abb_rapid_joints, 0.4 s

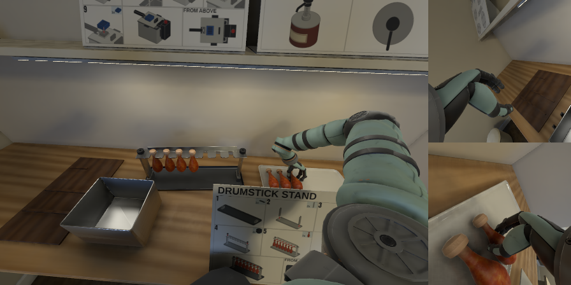R joints 77 84 -121 84 -118 90 -76, 300 -593 905, -23 13 -96, -51 -86 0, 24, tips 13 21 104, 20 54 106, 5 60 105. L joints 126 82 -96 121 -143 113 -111, 462 273 1287, 25 3 -97, -71 -68 -20, 36, tips 13 -15 104, 20 -64 105, 5 -64 105. Torso joints 326. Base. Head -27 36. Camera 97 -41 1468, 69 -37 -62, -45 -89 2
T_ROB_R: MoveAbsJ [77.4,84.3,-121.1,83.8,-118.2,90.0,-75.9], vmax, fine, tool0;
T_ROB_R: g_MoveTo 23.7;
T_ROB_R: Set_thumb [13.1,20.7,104.4];
T_ROB_R: Set_index [20.1,54.1,105.6];
T_ROB_R: Set_middle [5.4,59.9,105.3];
T_ROB_L: MoveAbsJ [126.4,81.6,-95.9,121.4,-142.5,113.4,-110.8], vmax, fine, tool0;
T_ROB_L: g_MoveTo 36.1;
T_ROB_L: Set_thumb [12.7,-15.0,104.1];
T_ROB_L: Set_index [20.1,-63.7,104.9];
T_ROB_L: Set_middle [5.2,-63.6,104.9];
Set_torso [325.8];
Set_base [0.0,0.0,0.0];
Set_head [-26.9,35.9];

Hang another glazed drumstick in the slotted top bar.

T_ROB_R: MoveAbsJ [77.9,84.7,-121.2,84.5,-118.6,90.5,-75.9], vmax, fine, tool0;
T_ROB_R: g_MoveTo 8.4;
T_ROB_R: Set_thumb [14.1,35.3,100.9];
T_ROB_R: Set_index [19.1,46.8,103.6];
T_ROB_R: Set_middle [5.4,52.5,103.3];
T_ROB_L: g_MoveTo 36.2;
T_ROB_L: Set_thumb [13.2,-14.9,104.2];
T_ROB_L: Set_index [20.2,-64.2,105.3];
T_ROB_L: Set_middle [4.9,-63.4,105.0];
Set_base [0.0,-0.1,0.0];
